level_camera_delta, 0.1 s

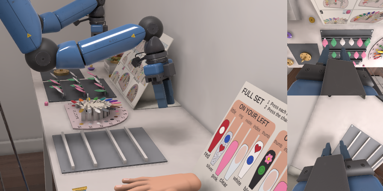R 73 456 1360, 22 96 -14, -53 0 -84, 31. L -193 453 2017, 0 100 -1, 8 -1 -100, 38. Base. Camera 594, 0 31 95, 100 -1 0

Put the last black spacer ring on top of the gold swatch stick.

R551488461497476494500 L517493540501515500500 B500500500
